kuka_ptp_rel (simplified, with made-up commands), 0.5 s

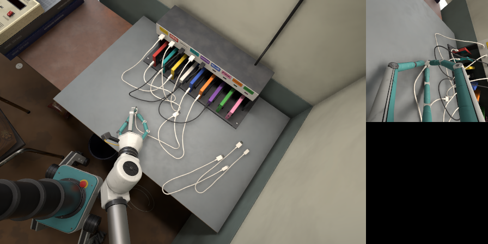R joints -37 49 -17 118 -24 -16 117, 418 -256 16, 77 30 -56, 57 -71 41, 16, tips 0 -15 199, 13 7 199, -12 7 199. Torso joints 466. Base. Camera 180 -464 841, 32 3 -95, 33 -94 8

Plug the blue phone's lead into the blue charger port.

PTP_REL {A1 -0.10, A2 0.45, A3 0.13, A4 -0.64, A5 0.29, A6 1.37, A7 -0.27}
GRIP(8.7)
SET_thumb({thumb_x 0.0, thumb_y 4.3, thumb_z 1.0})
SET_index({index_x -0.8, index_y -0.5, index_z 0.4})
SET_middle({middle_x 3.8, middle_y -1.9, middle_z 0.9})
